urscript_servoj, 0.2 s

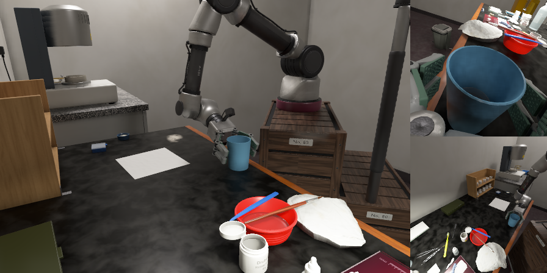R joints -41 54 114 81 70 14, 428 347 53, -66 66 -37, 71 71 0, 98. Camera 286 1145 376, 29 -90 -31, -96 -30 -3
servoj([-0.7077, 0.9350, 1.9815, 1.4067, 1.2153, 0.2390])
rq_move(31)

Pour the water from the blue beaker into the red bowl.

servoj([-0.7061, 0.9331, 1.9879, 1.4146, 1.2133, 0.2359])
rq_move(109)
